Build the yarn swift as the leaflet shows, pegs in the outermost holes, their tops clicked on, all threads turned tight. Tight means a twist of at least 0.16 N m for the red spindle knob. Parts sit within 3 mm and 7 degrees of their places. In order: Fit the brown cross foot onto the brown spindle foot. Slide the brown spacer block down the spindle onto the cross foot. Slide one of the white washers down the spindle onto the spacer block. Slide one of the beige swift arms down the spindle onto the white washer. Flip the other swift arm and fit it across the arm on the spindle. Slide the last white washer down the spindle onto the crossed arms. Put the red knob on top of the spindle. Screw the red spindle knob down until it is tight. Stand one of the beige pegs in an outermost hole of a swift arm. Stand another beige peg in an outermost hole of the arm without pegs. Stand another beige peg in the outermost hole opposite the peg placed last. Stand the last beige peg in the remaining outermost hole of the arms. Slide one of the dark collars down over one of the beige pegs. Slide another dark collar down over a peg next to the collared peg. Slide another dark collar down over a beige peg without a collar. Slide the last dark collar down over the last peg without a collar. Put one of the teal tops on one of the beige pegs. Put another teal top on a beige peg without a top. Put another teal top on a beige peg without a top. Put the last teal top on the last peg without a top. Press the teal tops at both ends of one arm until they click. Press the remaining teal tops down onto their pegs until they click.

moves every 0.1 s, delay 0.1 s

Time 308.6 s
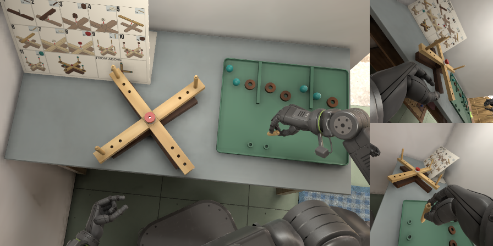C575 R563738306476595482421492561000t511530604i520549606m504538603r492535547l482535543e622687235 L461756261591499540536459416008t512475605i513446606m506463562r492467555l482467550e432708161

R424497475506480502500e495509537
R424498475505480503500
R424498474505480503500t505511496i498488496r499501499l500501500
R425498474505480503500
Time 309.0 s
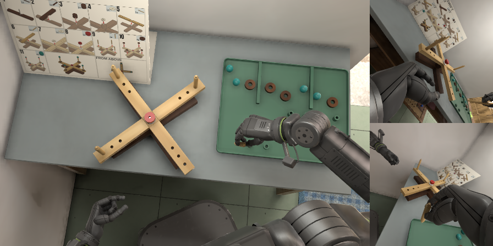C575 R540738299479596483410488541000t511530604i520549606m504538603r492535547l482535543e621690245 L461756261591499540537459416008t512475605i513446606m506463562r492467555l482467550e432708161

R425499474505480503500
R428500476505480503500
R440505480504483503500
R456510485503488502500e464530511
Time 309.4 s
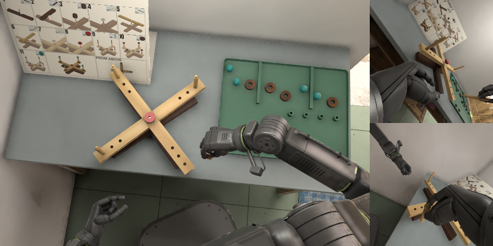C575 R518738291480597483404484521000t512530604i521548606m504537603r491536547l482536543e611701256 L461756261591499540537459416008t512475605i513446606m506463562r492467555l482467550e432708161

R474510491502493502500
R487506495
hold
Rt505508498i497490496m501500500
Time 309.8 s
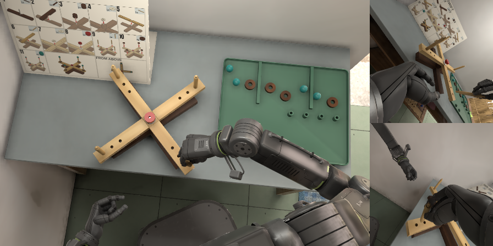C575 R506740287480597484402482510000t512530604i521548606m504537603r491536547l482536543e602708259 L461756261591499540536459416008t512475605i513446606m506463562r492467555l482467550e432708161

Rt503504499i497493497m501501501r500500501
Rl501499501
Rr500499502
R500500499t503507498
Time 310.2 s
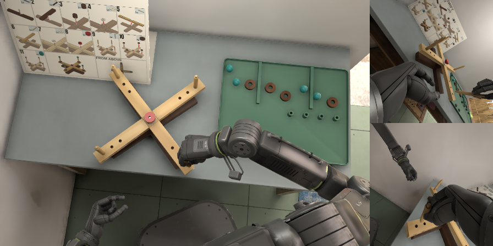C575 R506740287480597484402481510002t513528605i520548606m505538604r491536547l482535543e602708259 L461756261591499540536459416008t512475605i513446606m506463562r492467555l482467550e432708161

R501501499l500500501
hold
hold
hold
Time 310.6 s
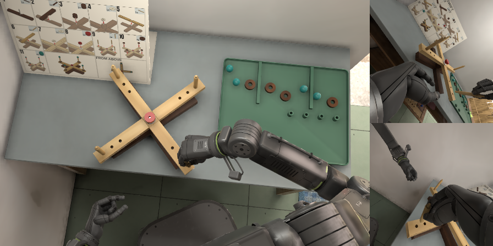C575 R506741287480597484402481510002t513528605i520548606m505538604r491535549l482535544e602708259 L461756261591499540536459416008t512475605i513446606m506463562r492467555l482467550e432708161

R500501501497500496500
R499502502494500493500
R498503503492500490500
R498503504493500490500
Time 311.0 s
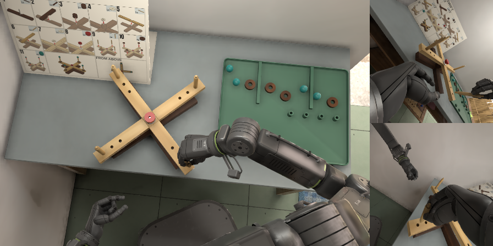C575 R506741287484597480402486511002t513528605i520548606m505538604r491535549l482535545e601709260 L461756261591499540536459416008t512475605i513446606m506463562r492467555l482467550e432708161

R499504503495500493500
R500506502497500496500
R500507500
R500507499
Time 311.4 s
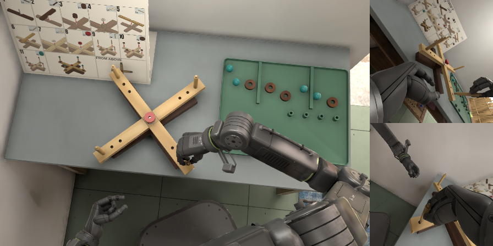C575 R506743288491596475401494511002t513528605i520548606m505538604r491535549l482535545e598710264 L461756261591499540536459416008t512475605i513446606m506463562r492467555l482467550e432708161

R501505498499500499500
R501503499497500498500
R498502502493500495500e493499514
R495504506490500492500e488497526
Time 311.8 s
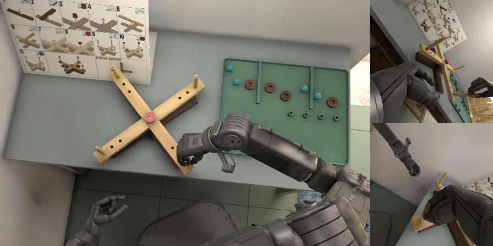C575 R506745288492596473401495511002t513528605i520548606m505538604r491535549l482535545e597710264 L461756261591499540536459416008t512475605i513446606m506463562r492467555l482467550e432708161

R493508509489500492500e487495531
R494513509490500492500e489494529
R496511506t501506498e493495520
Rt502508498
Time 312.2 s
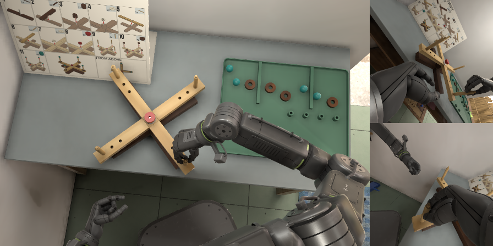C575 R504747290500593462401505511002t513528605i520548606m505538604r491535549l482535545e594709271 L461756261591499540536459416008t512475605i513446606m506463562r492467555l482467550e432708161

Rt502507498
hold
hold
hold
Rt501505499i499495499
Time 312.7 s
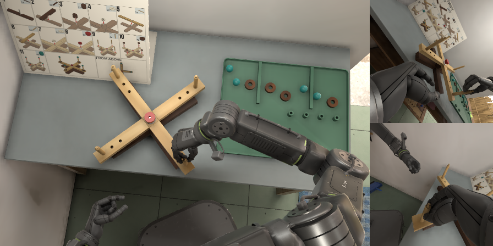C575 R504748290502592461401507511002t513528605i520548606m505538604r491535549l482535545e593708274 L461756261591499540536459416008t512475605i513446606m506463562r492467555l482467550e432708161

Rt500502500i500498500
Rt500499500i500501500
Rt500499500m500502500
Rt500498499i500502499m500503500
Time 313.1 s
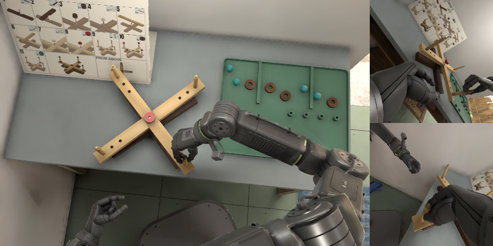C575 R504748290502592461401506511004t512527605i520549606m505538604r491535549l482535545e593708274 L461756261591499540536459416008t512475605i513446606m506463562r492467555l482467550e432708161

Rt501497499i500502499m500504500
Rt501495500i500505500m500508501r500500501l500500501
Rt500490500i500510500m500517501r500498502
Ri500509500m500517501r500498503l501498503
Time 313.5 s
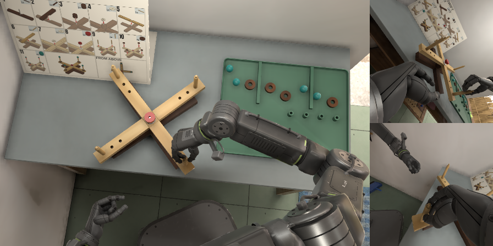C575 R504748290502592461401506511011t513524604i520552605m505543604r491535549l482535545e593708274 L461756261591499540536459416008t512475605i513446606m506463562r492467555l482467550e432708161

Rt500496500r500498503l501498503
Rr500500502l501499503
Rt500501500r500500502
Rm500501500
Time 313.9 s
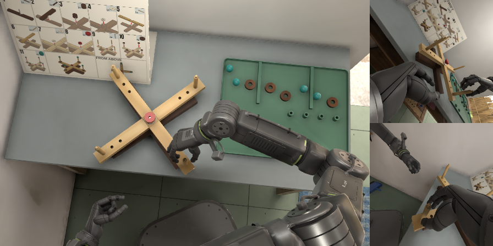C575 R504748290502592461401506511030t513517604i520560605m505560605r491533553l482533548e593708274 L461756261591499540536459416008t512475605i513446606m506463562r492467555l482467550e432708161

Rr500500501l500500501
Rr500501501l500500501
hold
Rr500501501
Rr500500501
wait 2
Rt500499500i500502500m500499500
Rt500494501i499509501m499493497
Rt500484501i496518501m499482483
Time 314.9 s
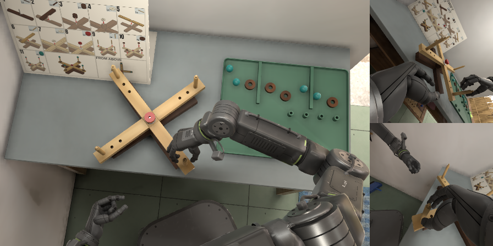C575 R504748290502592461401506511031t513517604i520562605m505560605r492534556l482533550e593708274 L461756261591499540536459416008t512475605i513446606m506463562r492467555l482467550e432708161

Rt500476500i496523499m500478467
Rt500478498i495519497m501485464
Ri496510497
Rm500499492
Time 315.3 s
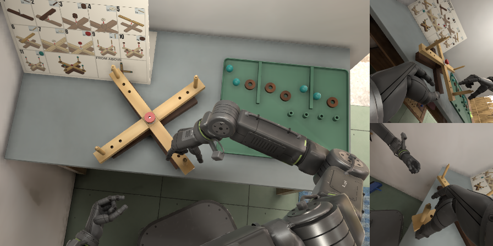C575 R504748290502592461401506511057t512493604i515587605m505537568r492534556l482533550e593708274 L461756261591499540536459416008t512475605i513446606m506463562r492467555l482467550e432708161

Rm500500497
hold
R502500502500501500500t500503501i499490502
R508502508499505500500t500509501i499485502
R516504517499511501500t500511501i500484501
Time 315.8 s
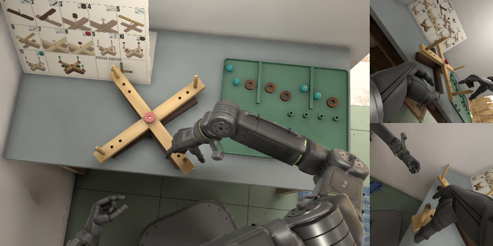C575 R504748291501592461401506512056t512491604i512583605m505537563r492534556l482533550e593708274 L461756261591499540536459416008t512475605i513446606m506463562r492467555l482467550e432708161

R525507527499517501500t500512500i500490500
R531509535499522501500t500511500i500496500
R536510539499525501500t500503500i500496500
R537510541499526502500t500501500i500499500
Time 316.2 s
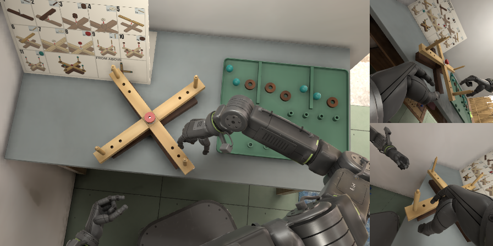C575 R511750299493591460404506529035t512506605i512570605m505537563r492534556l482533550e598706272 L461756261591499540536459416008t512475605i513446606m506463562r492467555l482467550e432708161

R538510542500526502500t500501500
R537510542500526502500t500506500i500495500m500500499r500500499
R538511542500527501500t500502500i500501500m500500499r500501500
R538511541500527501500t500502500m499500500r500501500
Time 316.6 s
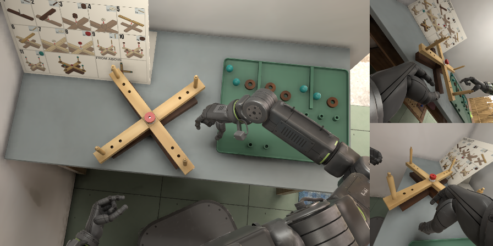C575 R522754312481591462416504554030t513509605i512567605m505537562r492534555l482533550e604702269 L461756261591499540536459416008t512475605i513446606m506463562r492467555l482467550e432708161

R538511541500527501500i500503500m500500501r500500501
R537511541500527502500
R537510541501527502500
R537511541501527502500
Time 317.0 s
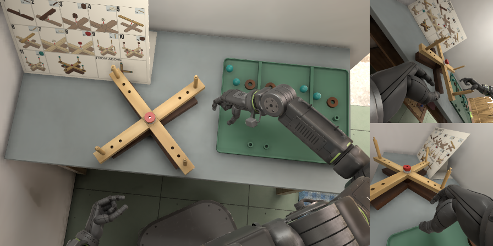C575 R533757325469590469435503576031t513509605i512569605m505537563r492534556l482533550e608701266 L461756261591499540536459416008t512475605i513446606m506463562r492467555l482467550e432708161

R537510541501526502500
R536511541501526502500
R536511541501527501500
R536512540501527501500
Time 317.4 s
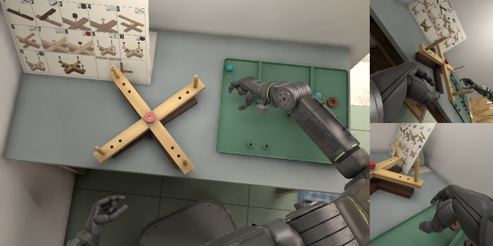C575 R544760339459589479458502591031t513509605i512569605m505537563r492534556l482533550e607702264 L461756261591499540536459416008t512475605i513446606m506463562r492467555l482467550e432708161

R536512540501527501500
R533514537501525501500
R526517530501520501500
R518518521501514501500
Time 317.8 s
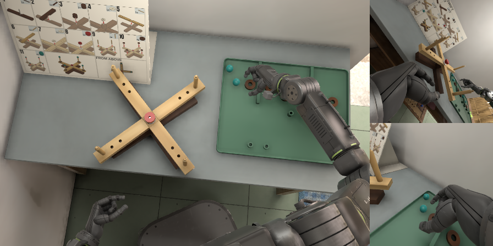C575 R555764351454588492484501599031t513509605i512569605m505537563r492534556l482533550e605704265 L461756261591499540536459416008t512475605i513446606m506463562r492467555l482467550e432708161

R510513511501508500500
hold
hold
R500501500
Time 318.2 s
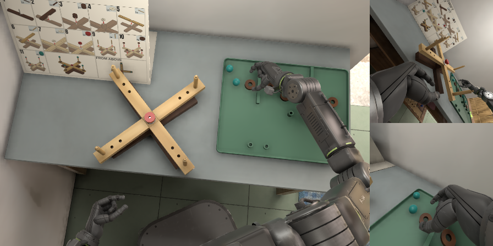C575 R558768356453588496493500600031t513509605i512569605m505537563r492534556l482533550e601706266 L461756261591499540536459416008t512475605i513446606m506463562r492467555l482467550e432708161

hold
hold
R499506499
R499512499
R499519499
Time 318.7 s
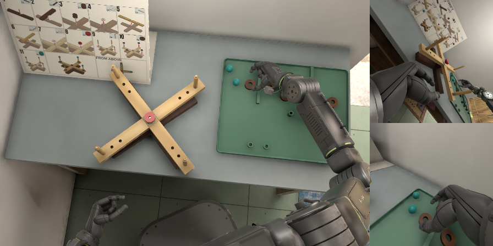C575 R558769356453588497494500600031t513509605i512569605m505537563r492534556l482533550e601706266 L461756261591499540536459416008t512475605i513446606m506463562r492467555l482467550e432708161

R499523499
R499522499
R500518499
R500512499
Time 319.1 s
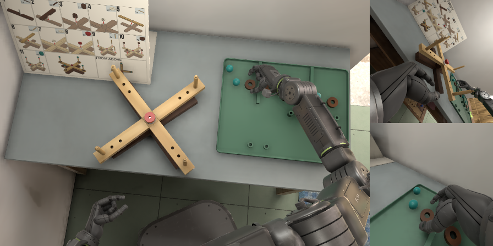C575 R558775356453588497494500600031t513509605i512569605m505537563r492534556l482533550e598708268 L461756261591499540536459416008t512475605i513446606m506463562r492467555l482467550e432708161

hold
hold
R500500499500501500500
hold
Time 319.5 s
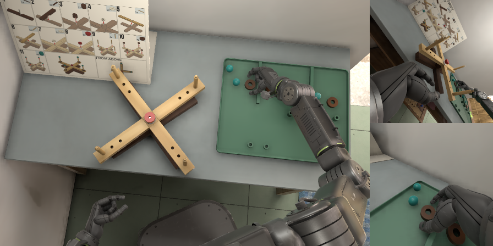C575 R558778356453588497494500600031t513509605i512569605m505537563r492534556l482533550e596709268 L461756261591499540536459416008t512475605i513446606m506463562r492467555l482467550e432708161

hold
hold
Rt500503500i500497500
Rt500505500i500495500
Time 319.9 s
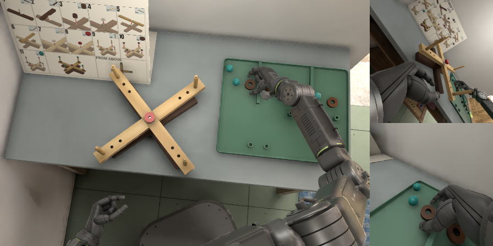C575 R558778356453588497494500600031t513509605i512569605m505537563r492534556l482533550e596709268 L461756261591499540536459416008t512475605i513446606m506463562r492467555l482467550e432708161

hold
Rt500504500i500495500
Rt499504500i500495500
Rt499504500i500495500
